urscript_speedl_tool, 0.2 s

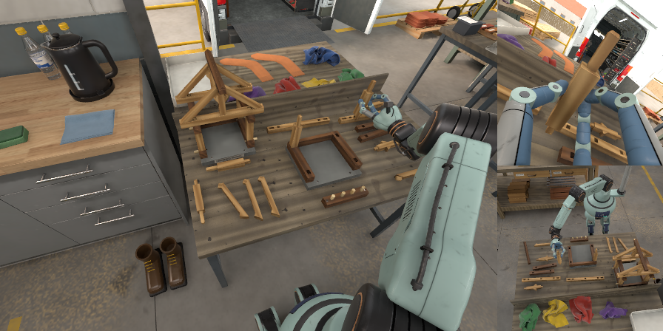R 459 549 733, -34 0 94, 94 1 34, 17, tips 0 -26 147, 6 11 142, -6 11 142. Base. Head -17 53. Camera 1526, 0 80 61, 100 0 0

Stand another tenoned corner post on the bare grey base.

speedl(in_tool([0.000, 0.000, 0.000, 0.00, 0.00, 0.00]), a=5)
rq_move(251)
set_thumb([0.000, 0.000, 0.000])
set_index([0.000, 0.000, 0.000])
set_middle([0.000, 0.000, 0.000])
set_base([-0.037, 0.126, 0.00])
set_head([0.00, 0.00])
